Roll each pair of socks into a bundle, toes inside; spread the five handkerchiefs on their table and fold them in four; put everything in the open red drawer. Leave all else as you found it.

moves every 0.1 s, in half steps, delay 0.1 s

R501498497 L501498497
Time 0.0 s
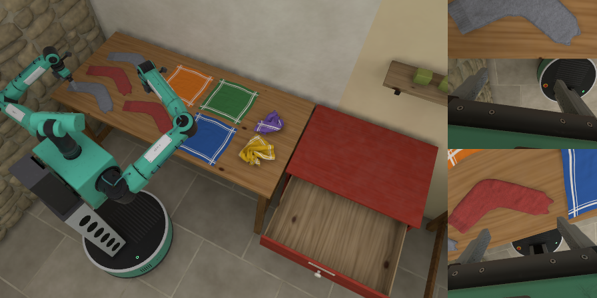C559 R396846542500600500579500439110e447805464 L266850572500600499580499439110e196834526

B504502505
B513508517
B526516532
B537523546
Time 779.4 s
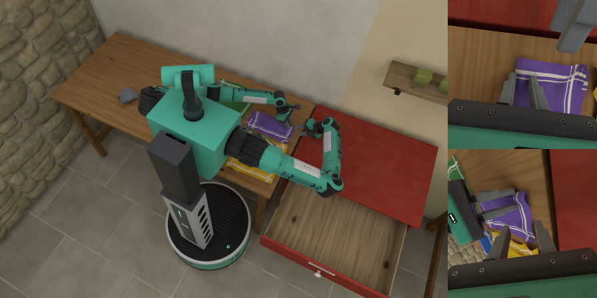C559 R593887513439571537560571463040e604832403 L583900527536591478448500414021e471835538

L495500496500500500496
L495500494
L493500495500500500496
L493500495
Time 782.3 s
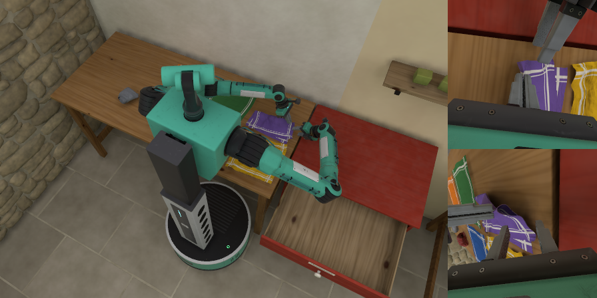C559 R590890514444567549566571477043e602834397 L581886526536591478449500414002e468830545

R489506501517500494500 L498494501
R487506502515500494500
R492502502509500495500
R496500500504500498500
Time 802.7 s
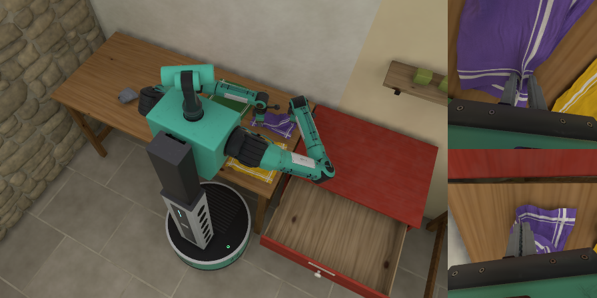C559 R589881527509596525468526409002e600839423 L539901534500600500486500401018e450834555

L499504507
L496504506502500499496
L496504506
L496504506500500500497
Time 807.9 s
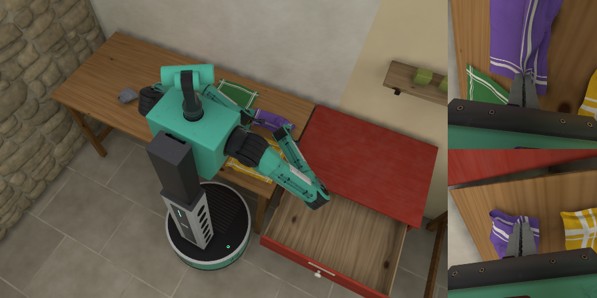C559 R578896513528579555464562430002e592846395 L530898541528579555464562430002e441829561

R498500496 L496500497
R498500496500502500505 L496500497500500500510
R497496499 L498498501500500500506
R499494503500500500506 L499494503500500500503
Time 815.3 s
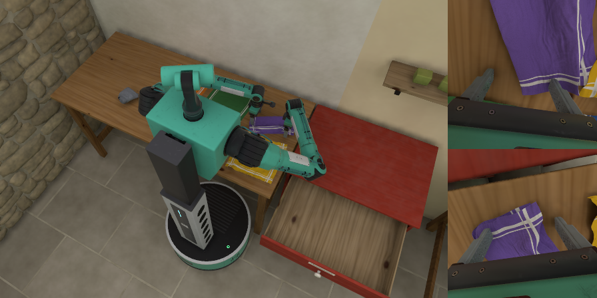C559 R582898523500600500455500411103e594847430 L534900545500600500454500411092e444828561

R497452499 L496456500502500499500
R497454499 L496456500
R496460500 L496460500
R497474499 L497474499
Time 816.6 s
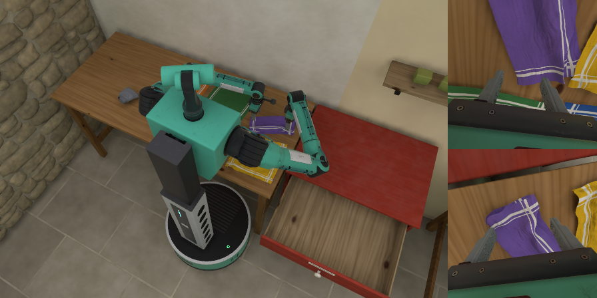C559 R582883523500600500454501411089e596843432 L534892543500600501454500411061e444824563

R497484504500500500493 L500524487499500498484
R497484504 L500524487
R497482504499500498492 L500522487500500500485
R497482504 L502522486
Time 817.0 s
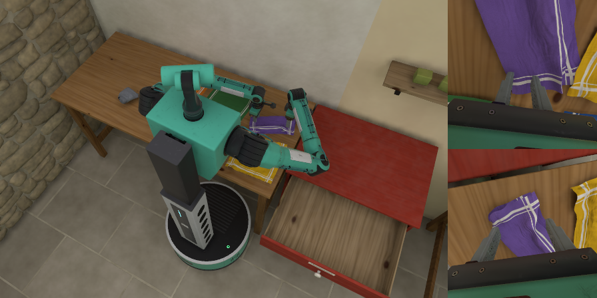C559 R582880524500600500454500411067e597842433 L535898540500600500454500411018e445827561

R499484503500500500493e505490511 L501522488
R499484503 L498514492
R497484504 L499502498
R496488502 L503502510
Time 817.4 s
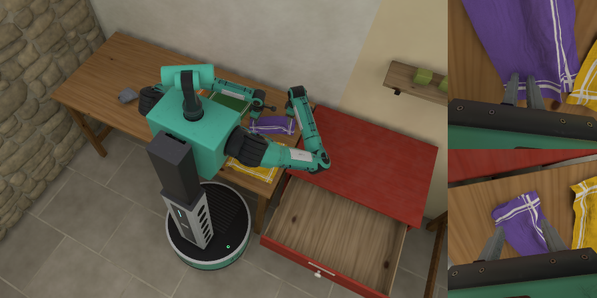C559 R582876525500600500454500411060e598840435 L535901538500600500454500411013e446829559

L506502521
L509502527
L510502529
L510502529
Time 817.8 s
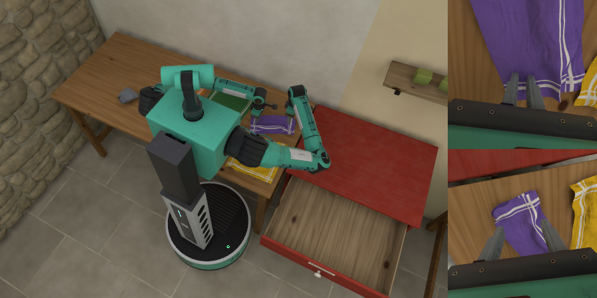C559 R582875525500600500454500411060e598840435 L537901542500600500454500411013e447829559

L510502529
L510502529
L510502529
L510502529e511490499
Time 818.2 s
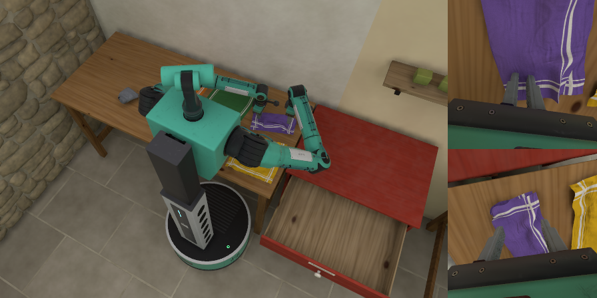C559 R582875525500600500454500411060e598840435 L540901548500600500454500411013e449828559

L507500528
L501484520
L496464509
L494452505
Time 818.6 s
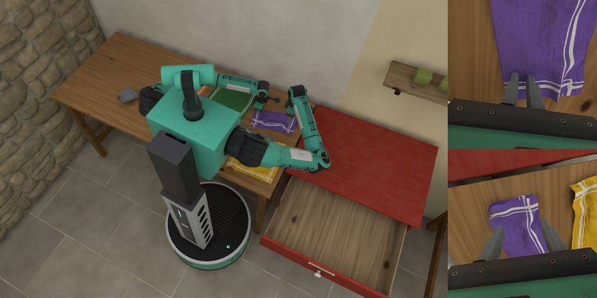C559 R583876526500600500454500411060e598840435 L542899553500600500454500411013e451826559

L495454503
R497498499 L496470502
hold
hold
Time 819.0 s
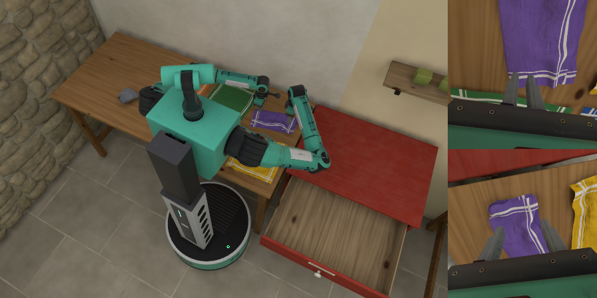C559 R582875525500600500454500411060e598840435 L541892554500600500454500411013e449822562

hold
R490496512500500500497 L475482517500500500503
R483494524500500500496 L453466540500500500506
R478492532 L443462552
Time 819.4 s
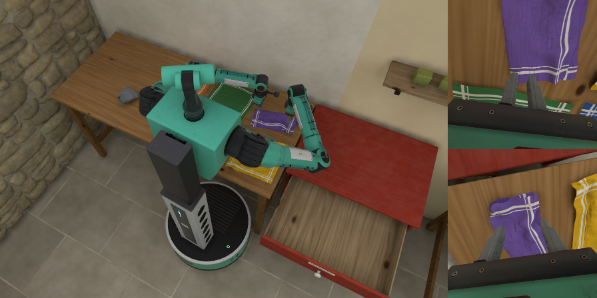C559 R582875527500600500454500411056e597840437 L538889556500600500454500411019e447822563

R475494535 L446466548500500500504e449474528
R478494536 L449468546
R475496535502500499496 L450472548500500500503
R472498537 L449478549
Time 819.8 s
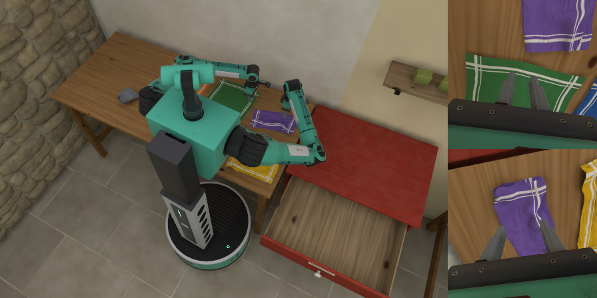C559 R577874535500600500454500411052e594841445 L527882567500600500455500411026e435816569

R469498541 L449482549500500500504
R468498543 L449488549
R469498545500500500497 L449492549
R466498547 L448496551
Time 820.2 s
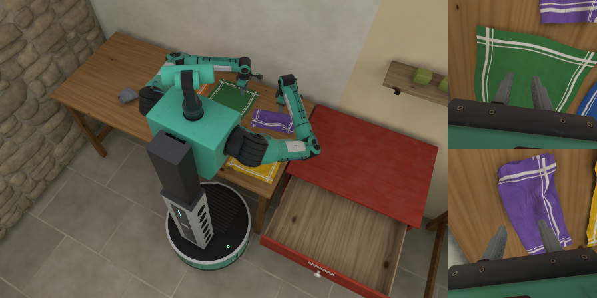C559 R570875545500600500454500411049e590841454 L515879579500600500455500411030e424814572

R459502552 L448500556500500500504e459488508
R452508560e463490564 L445506560
R447510568500500500497 L443508560
R443514572 L442510561
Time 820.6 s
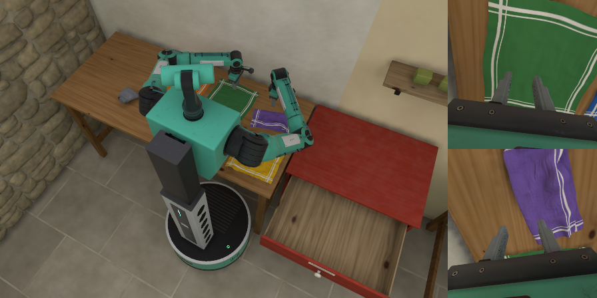C559 R561876557500600500454500411046e583840466 L504880591500600500454500411034e414812574

R438518572502500499500 L442512563502500499504
R442520570 L446516561
R445520568502500499497 L450518557
R450522564 L457518551
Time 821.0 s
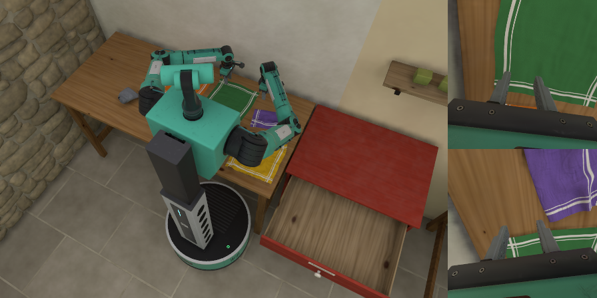C559 R548880573500600499454500411043e570838481 L491883605500600500454500411038e405811574

R454524555e442474554 L461518547500500500504
R466522544 L470518538
R477520534 L479518529
R485524523 L488520520
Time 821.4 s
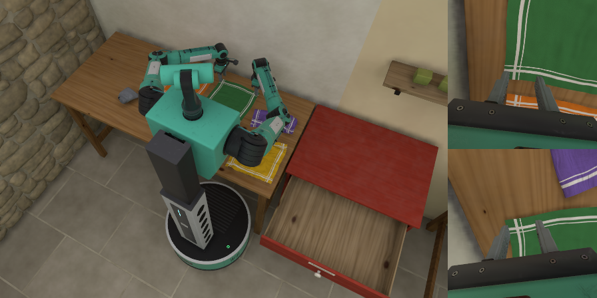C559 R540885584501600499455500411043e557833492 L484887615500600500454500411042e402812573

R490524516 L492522515
R494526510 L494524510
R496524506 L496524506e515506499
R499514503 L499514503
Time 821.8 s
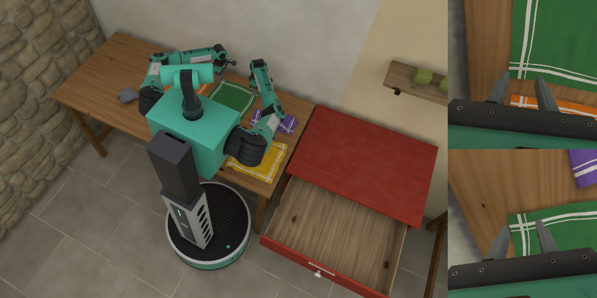C559 R537892589501600500454500411043e551831496 L481894619500600500454500411042e403814573

hold
L501498497
R500498496
hold
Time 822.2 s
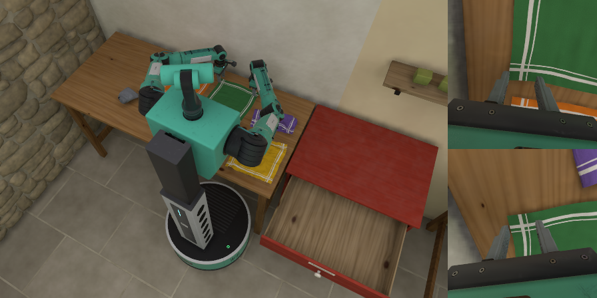C559 R537893590501600500455500411043e549831497 L481895619500600500454500411042e404814573

hold
R503498496 L501496497
R504498494 L503496496
hold
hold
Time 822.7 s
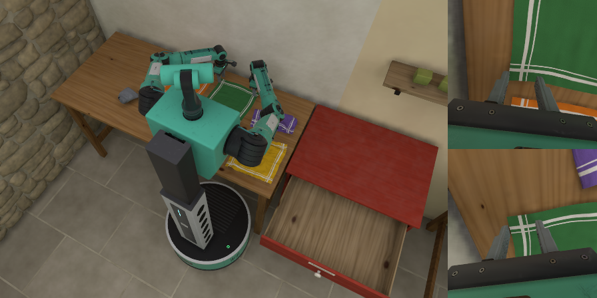C559 R537893590501600500455500411043e550831497 L481895619500600500454500411042e404814573

L501496497
hold
R499502498500500500497 L501502497
R499510498 L501510497
R500516500 L502518499500500500497
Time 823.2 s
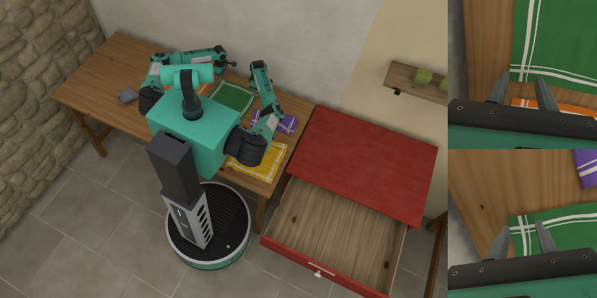C559 R537894590501600500455500411040e549832497 L481896619500600500454500411042e404815573

R502518499 L502520499
R499518498 L501518497500500500497
R499518498 L501518497
R499514498 L501512497
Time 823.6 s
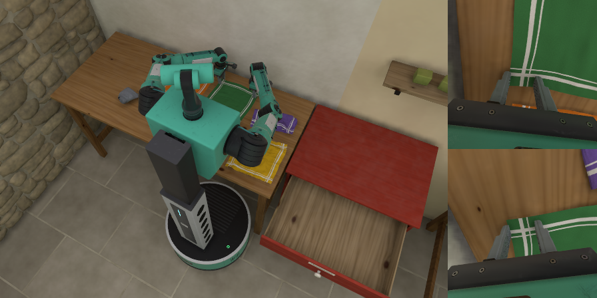C559 R537899590501600500455500411040e547832498 L482900620500600500454500411038e406817572

L501504497
R500506496500500500497
L500504500
hold
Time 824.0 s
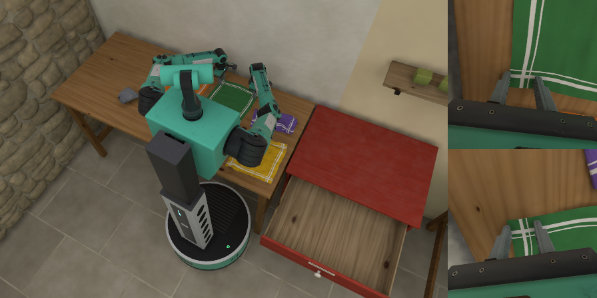C559 R537899590501600500455501411037e546831498 L482901619500600500454500411038e406817572

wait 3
R501506497501502502495 L501504497500500500493
R500508496 L498504496
R498506492500500500493 L497504495502500499490
R497506490 L496504493
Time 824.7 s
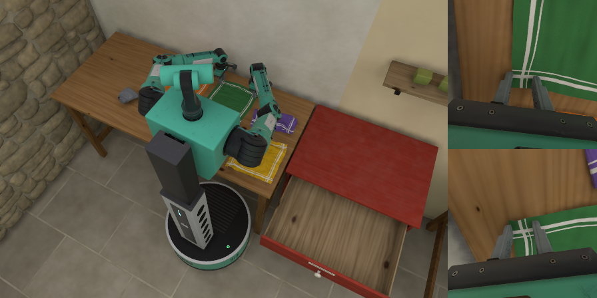C559 R537899591500600501454501411032e546832498 L482901619500600500454500411032e407818572

R497506490500500500496 L496504493500500500496
R499506489 L496504493
R499508489498500501494 L498504492500500500494
R499508489 L497504490
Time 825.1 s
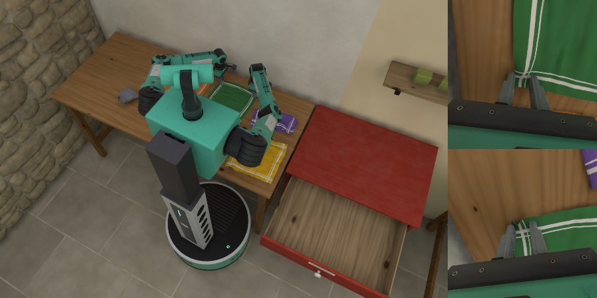C559 R536899590501600501454501411023e547833497 L481901619501600500454501411023e405818572

R499506489500500500495 L495504491501500502495
R499506489 L495504491
R499508489498500501495 L495504494500500500495
R499508489 L494504492
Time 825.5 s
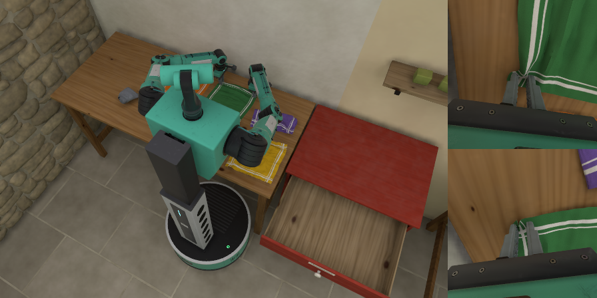C559 R536899589500600501455501411014e548834496 L481901618500600501454501411014e404818572

R498506487499502498494 L495504491498500501494
R498506487499502498494 L495504491499500503494
R501508488498500501500
R499508489 L495504494
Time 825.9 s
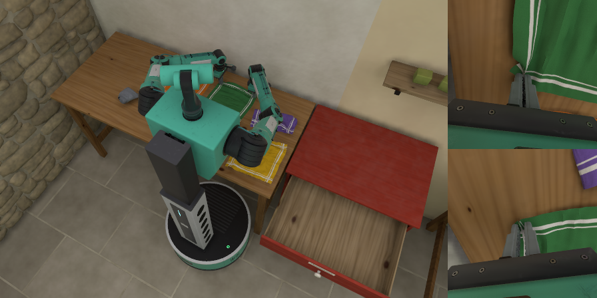C559 R535899588501600501454501411008e548835495 L480901616501600500454501411002e403818572

R499506489 L494504492
hold
hold
hold
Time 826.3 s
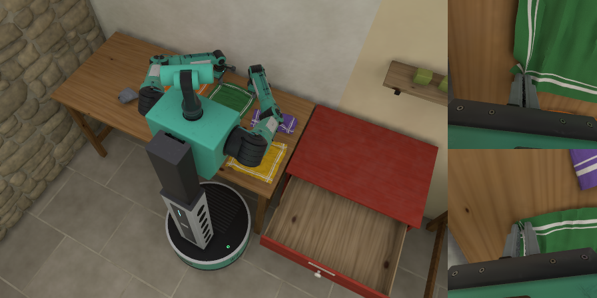C559 R535899587500600500454500411008e549835494 L480901616500600500454501411002e402818571

hold
R499494489502500499500 L495492491502500499500
R496482484504500498500 L494480488504500498500
R496474484505500497495 L494470488506500499500
R497470486e519498493 L494468488
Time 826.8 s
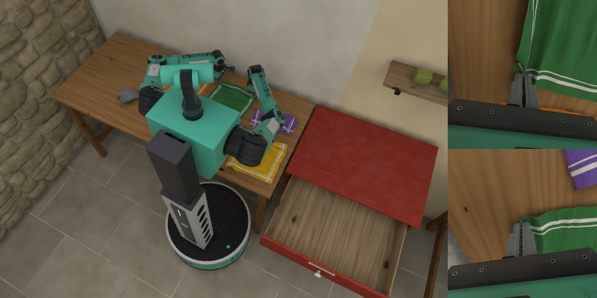C559 R534897585501600502455502411002e551837492 L479899615501600502454503411002e400817571

R499480489502500499500 L495480491502500499500
hold
hold
hold
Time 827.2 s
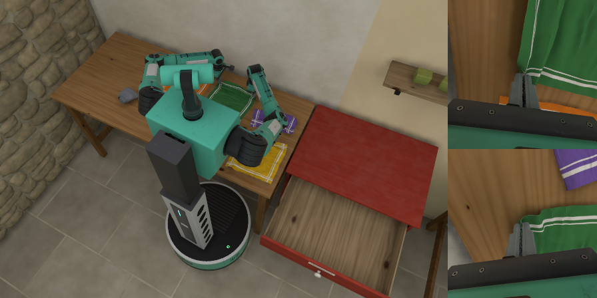C559 R533894584502600504455504411001e554838491 L479896613502600503454504411002e396815572

hold
hold
R495480487506500495500 L494480488508500498500
R488464477512500492500 L486462478514500493500
R486460469516500492500 L483458471516500492500e449478497
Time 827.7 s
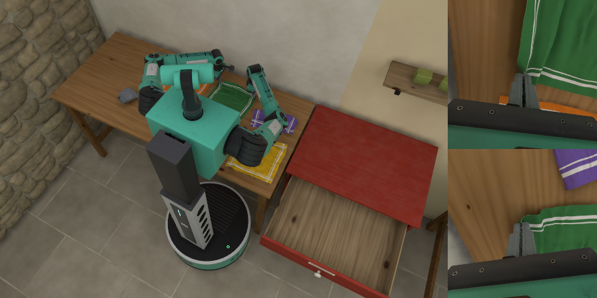C559 R533893584502600504455505411001e555839489 L478895613502600504454505411002e395815572

R485464467516500492500 L484462468516498492500
R485470467514500493500 L484468468516500492500
R485476467514500493500 L482476469514500493500
R484482465516500492500 L481482467517500494500
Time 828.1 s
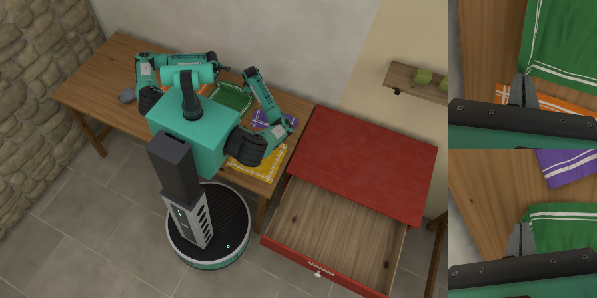C559 R530885577509598517455519413001e561843482 L475886606509598518455520413002e383811570

R484484465518502491500 L483484466519500493500
R484486463517502489500e518514473 L480484465518500491500
R484488463517500489500 L479488464518498491500
R483492462518500491500 L478490462520498490500
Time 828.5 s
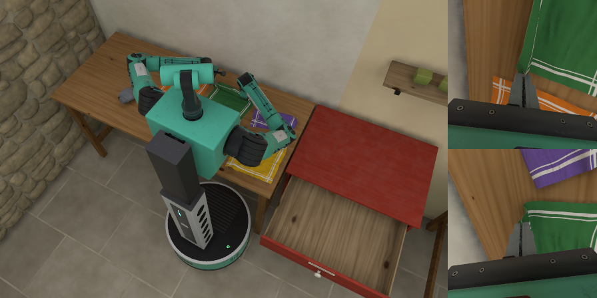C559 R526881571514595528456532416001e565847475 L471883600514595528456532416002e373810567

R481494463518500491500 L478492462520500490500
R482498460517500489500 L478498462518500491500
R482506460519500488500e495528464 L477506460518500491500
R482514460520500490500e483542453 L477512460520500492500
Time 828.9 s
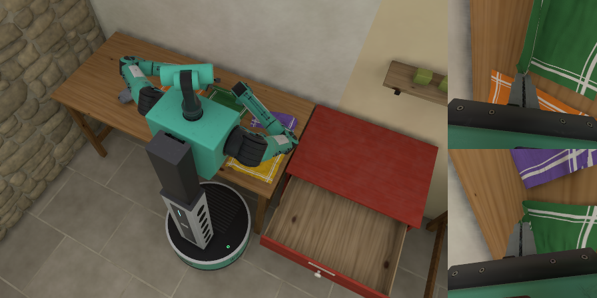C559 R521880562522588542460548422001e567852468 L466882592522588542460548422002e364810562

R482518460518500491500e473548447 L477516460520498492500
R482520460517502489500e470548446 L478520462518498491500
R481520463517502489500e467544445 L479522464518500491500
R483522466514500493500e467542445 L480522465514500493500
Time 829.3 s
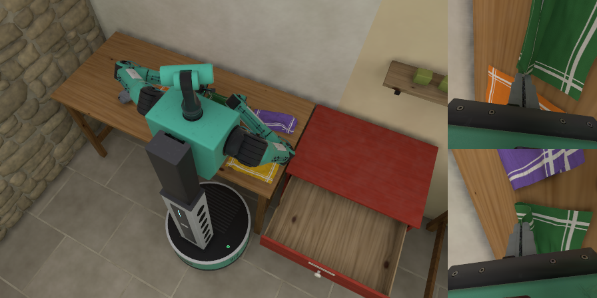C559 R517883555527581553463559428001e562861457 L462884584527580553463560429002e358814557

R485524467509500495500e466538448 L482524469509498495500
R486526469507500496500e463534449 L485526470507498496500
R487528471507502496500e460532448 L485528472508500498500
R488530472506502495500e460528448 L485530474506500499500
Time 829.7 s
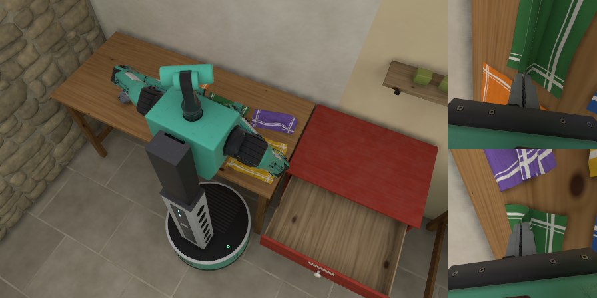C559 R513889547530574560466567434001e555870445 L458891576532573560467568435002e355817553

R490528476504500495500e462524452 L486530478505500497500
R494518485504500498500e476514472 L491518487
Re493506490 L496506493
L499500498501498502500
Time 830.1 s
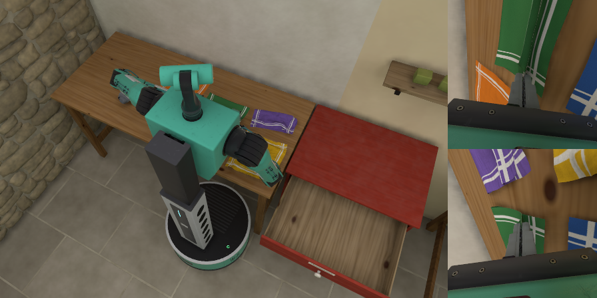C559 R510894543532571563468570437001e548875435 L456896572533571563468571437002e354820551

L499500498
hold
hold
Re526486520
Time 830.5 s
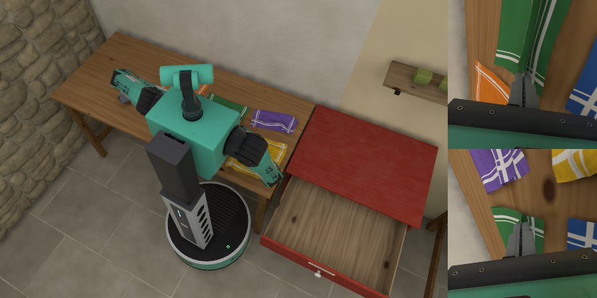C559 R510895542532571563468571437001e548875435 L456896572533570563468571437002e354821551

Re550474540
Re558466547
Re554464549
Re551460551
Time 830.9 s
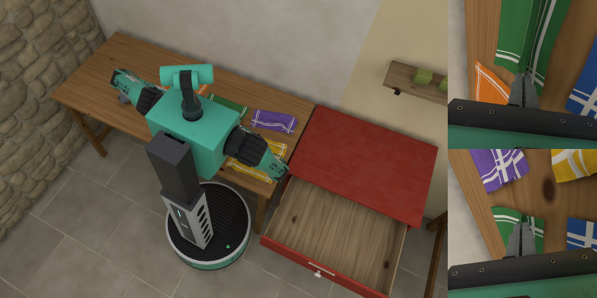C559 R510895542532570563468571437001e556871441 L456896572533571563468571437002e354821551

Re546458551
R504500498e533468537
Re514484518
hold
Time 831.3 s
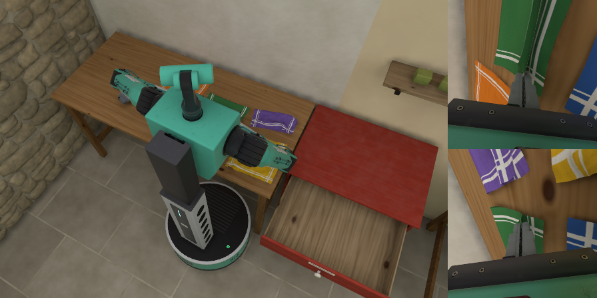C559 R510895542532570563468571437001e565863450 L456896572533570563468571437002e354821551

hold
hold
R503502501e493506499 L498502501
R499504503e487512496 L497504504
R497504504e483512493 L496504505
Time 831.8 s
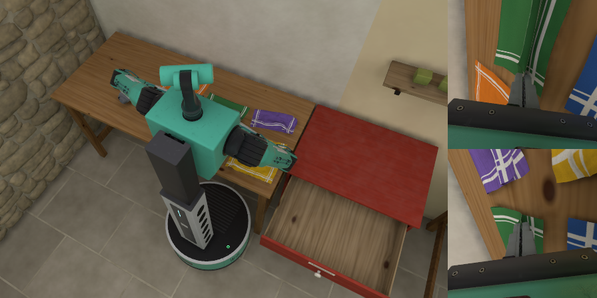C559 R510895543532571563468571437001e565863450 L456897572533570563468571437002e354821551

R500502504499500498510e483512493 L496504505501500502506
R502500504499500498506e484512490 L497502504
Re487510491 L499496503500500500505
R501494502e487508491 L501492502
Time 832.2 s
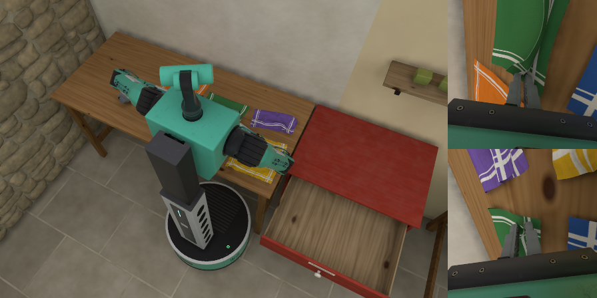C559 R510896544533571563468571437011e562866448 L455898573532571563468571437006e354820551

R501494502500500500510e487510491 L503494501500500500505
R503492501e487510491 L503494501
R502494499500500500507e486510489 L502494499
R497494490496500502500e485510488 L496494488496500502500
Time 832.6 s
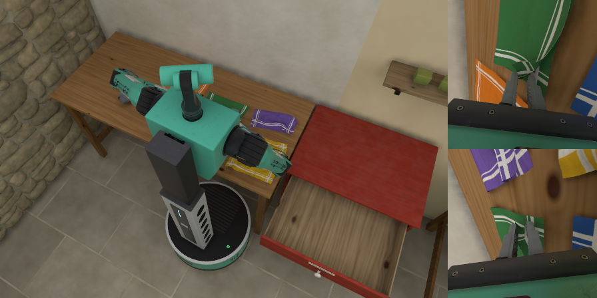C559 R510895545533571563468571437015e559868446 L455897574533571563468571437016e353820551

R492494480493498504500e486512485 L491494478493500504500
R486494473493498504500e484512481 L489494474491500505500
R486494473493498504500e482512482 L488494472491500505500
R489494474491498505500e480512483 L488494472492500506500
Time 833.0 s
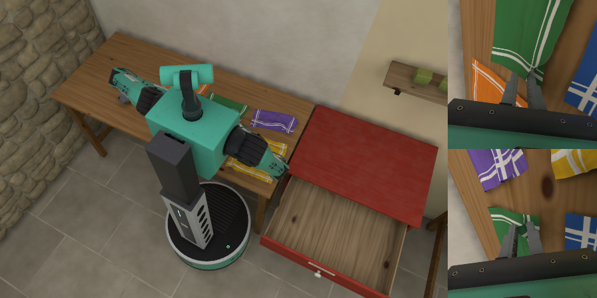C559 R508894541531574560467567433016e555871442 L453896571531574560466567434016e352818551

R489494474489498505503e480512483 L489494474492500506503
R487494475491498505500e478512484 L487494475491500505500
R488494477493498504500e481512485 L487494475491500505500
R494496483495498503500 L494496483
